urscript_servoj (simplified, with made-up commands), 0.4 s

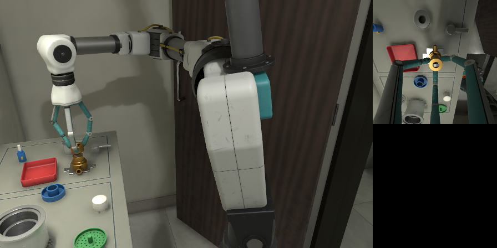R joints 98 60 -84 106 -90 94 53, 521 -246 82, 0 0 -100, -99 13 0, 32, tips 0 -20 199, 22 10 200, -19 13 199. Torso joints 207. Base. Camera 88 512 548, 10 -89 -44, -99 -12 0
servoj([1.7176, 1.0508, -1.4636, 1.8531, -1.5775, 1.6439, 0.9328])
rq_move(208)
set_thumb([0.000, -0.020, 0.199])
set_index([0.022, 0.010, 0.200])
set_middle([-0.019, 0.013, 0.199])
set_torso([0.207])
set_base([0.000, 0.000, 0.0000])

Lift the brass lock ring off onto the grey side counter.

servoj([1.7806, 1.0784, -1.4148, 1.8204, -1.5240, 1.7360, 0.8782])
rq_move(230)
set_thumb([0.000, -0.004, 0.194])
set_index([-0.002, -0.002, 0.191])
set_middle([0.003, 0.001, 0.191])
